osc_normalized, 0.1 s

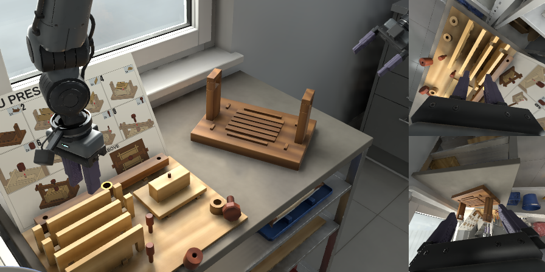R 308 -233 199, 14 74 -66, -95 -9 -29, 94. L 189 639 185, 0 -1 -100, 83 56 0, 34. Base. Camera -453 725 756, 70 -38 -60, -47 -88 2

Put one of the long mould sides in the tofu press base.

[0.000, 0.000, 0.000, 0.000, 0.000, 0.000, -1.00, 0.012, 0.006, -0.074, 0.004, -0.002, -0.105, 0.27, 0.000, 0.000, 0.000]
